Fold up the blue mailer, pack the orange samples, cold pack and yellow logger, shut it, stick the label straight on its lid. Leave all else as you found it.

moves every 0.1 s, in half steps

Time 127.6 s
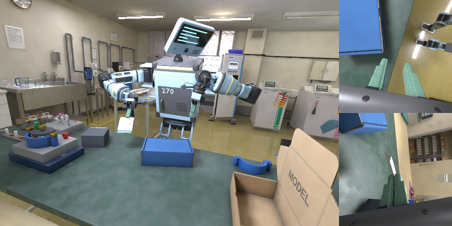C516 R444575472505531405501405469000e378533566 L530565467483598504527501596030e613532479

R611504452500502500500e566528380
R606506455500502500500e571526392
R600504457e575524404
R592506459500502500500e575522419
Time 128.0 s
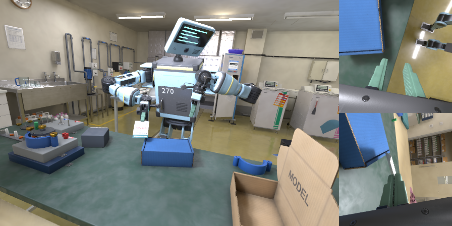C516 R466577462503531405501405469000e393539543 L531566467483598504527500596030e613532479

R587508463500502500500e575522429
R583504464e576518439
R582508466500502500500e576520447
R579506465e576516453
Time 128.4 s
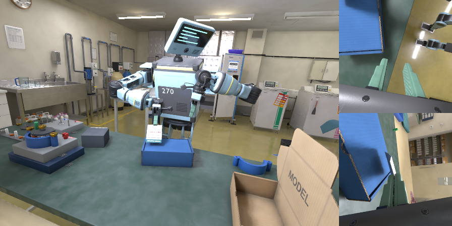C516 R484578454502531405501405469000e409543529 L531565467483598504527501596030e613532479

R578510467e578514459
R578510467500502500500e578514466
R568506470e571512472
R539504485
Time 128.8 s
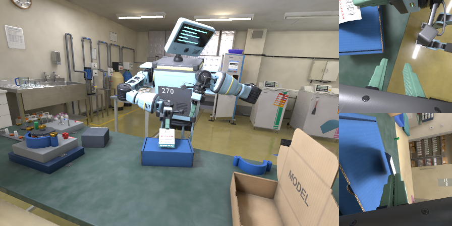C516 R499580447501531405501405469000e426546521 L531565467483598504527500596030e613532479

hold
R498498501
hold
hold
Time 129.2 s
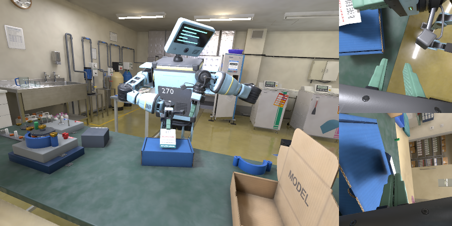C516 R499580447501531405501405469000e427546520 L530565467483598504527500596030e613532479

hold
R499502498
hold
hold
hold
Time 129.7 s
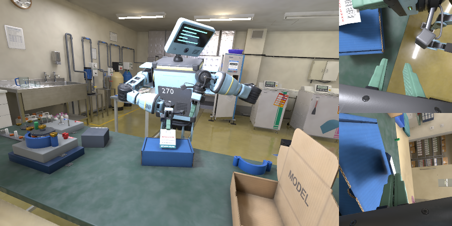C516 R499580447501531405501405469000e427547520 L531565467483598504527500596030e613532479

R502512499
R501524502 L496502495500498500496
R501528504 L475518470499494498500
R499526504 L453534443499488496497
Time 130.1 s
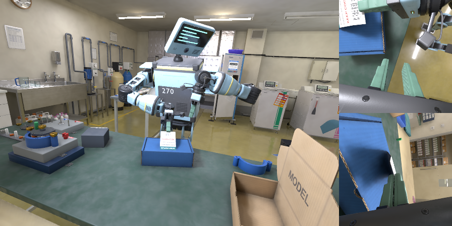C516 R499584447501531405501405469000e427549521 L529567464483599504525501597026e610533478

R499528504 L442544427500484494500
R497526505 L439544426500484494497
R500524508 L440542428498484494500
R500522508 L442542427498484494497
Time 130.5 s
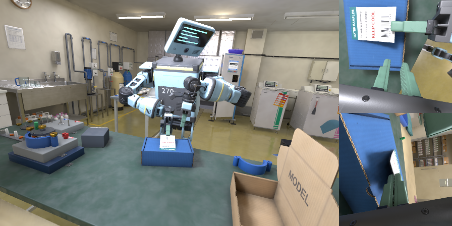C516 R499590449501531405500405469000e428552522 L516576449488599503514499599020e594536473

R500518506 L441542425498484494500
R499516504e502502501 L442544427498484494497
L443544431498486492500
L452546439498488492500
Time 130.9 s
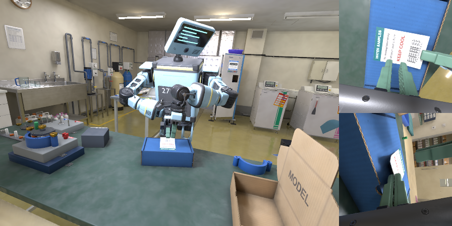C516 R499593450501531405501405469000e428553523 L504585434493600501503499600014e575537471

L469550463497492490500
L489548484496496487500
L498538494
R500500500 L499526498
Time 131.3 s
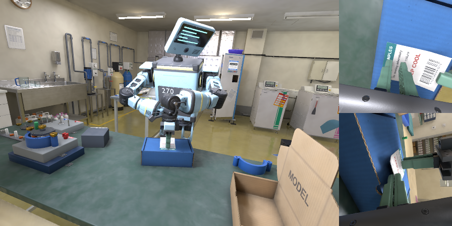C516 R499593450501531405501405469000e428553523 L500595429500600500499500600014e564539472

L500514500500500500500
R500500500499500498510
R500498500
R500496500
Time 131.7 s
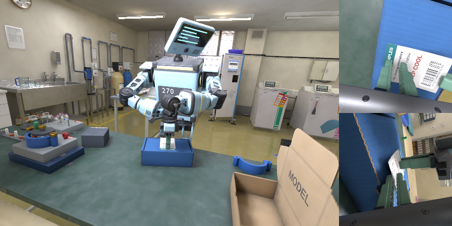C516 R499593449501531405500405469010e428554523 L500596429500600500499500600014e563540472

hold
R499496502
R499496517
R494492531500500500514 L501504502
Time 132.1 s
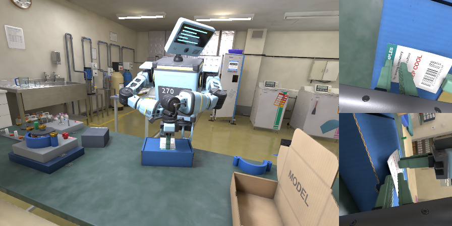C516 R499592451501531405500405469010e428554523 L500596429500600499499501600014e563540472

R469484530500496500500 L500492506e507490496
R440472515500492500514 L500480515
R419464500500488500500e410452528 L498482538
R412462490500486500513e408442536 L498496559
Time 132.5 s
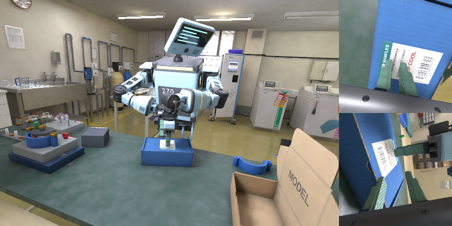C516 R488586455506531405501405469037e414548527 L499593433500600500499500600014e566539471

R409464486500486500500e411444544 L500516544
R415464487500488500500 L501524516
R446480492 L499520502
R481490497 L498504501
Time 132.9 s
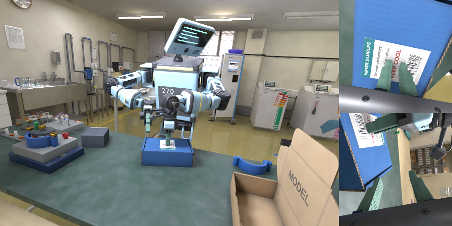C516 R472579453514531406504405469050e399539536 L500596438500600499499501600014e569541472

L499492504
L499478513
L499480532
R500500500500498500500 L499498548
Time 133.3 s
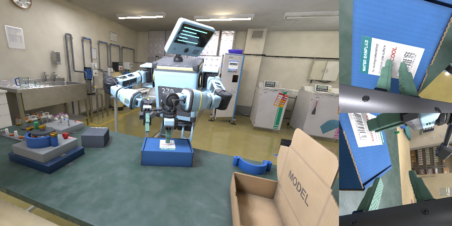C516 R472579453514531406504405469050e399539536 L499593442500600500499500600014e571540471

L500518537
L499524513
L500518500
L502500499500500500503
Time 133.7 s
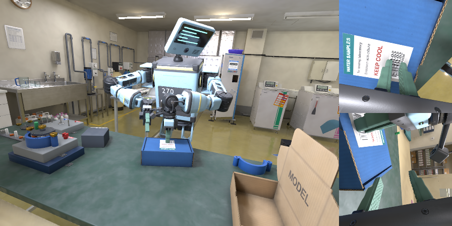C516 R472579453514531406504405469050e398539536 L499596446500600500499500600014e572543472

L508466500
L520430496501500502514
L547424497500500506500
L574444498501500510515e588476502
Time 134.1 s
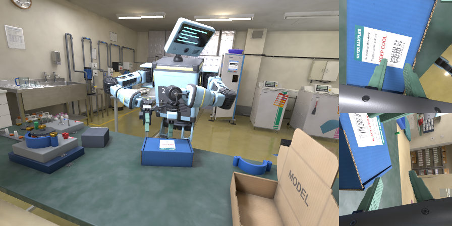C516 R472579453515531406504405469050e398538536 L504585446498600499499501600031e578539471

L587456498501500512500
L587458498499500513515
L587460498501500510500
L580460498501500510500
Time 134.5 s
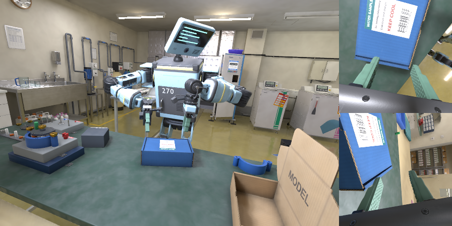C516 R472580453515531406504405469050e398539536 L523576445489599499498500600060e599535474

L549474498
hold
hold
L498500499
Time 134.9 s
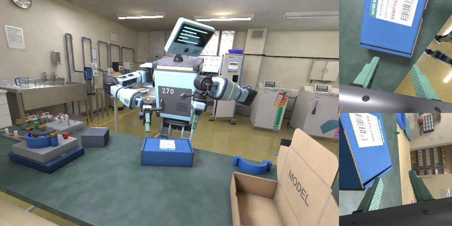C516 R472580453514531406504405469050e398539536 L529573445487599500499500600060e606534476

hold
hold
hold
hold
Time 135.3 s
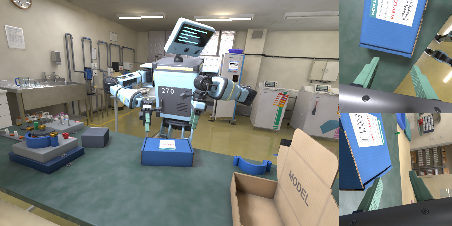C516 R472579453514531406504405469050e398539536 L529573445487599500498500600060e606534476

hold
hold
hold
hold
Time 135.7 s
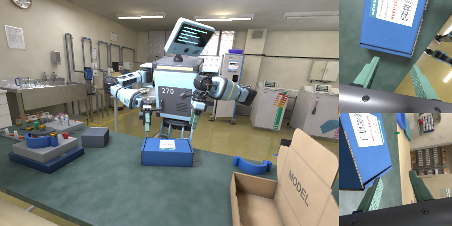C516 R472579453514531406504405469050e398538536 L529573445487599500498500600060e606534476

hold
hold
hold
hold
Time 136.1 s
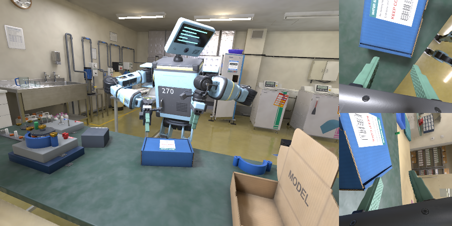C516 R472579453514531406504405469050e398538536 L529573445487599500498500600060e606534476

done
